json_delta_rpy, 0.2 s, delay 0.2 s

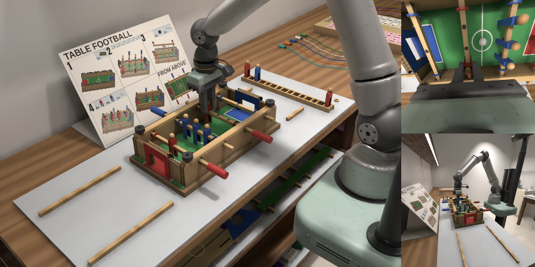R 511 60 102, 0 0 -100, 3 100 0, 19. Base. Camera -186 817 715, 57 -59 -57, -74 -67 -4

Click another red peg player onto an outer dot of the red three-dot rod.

{"arm": {"position": {"x": 0.1, "y": 0.0, "z": -0.4}, "grip": 0.27}}
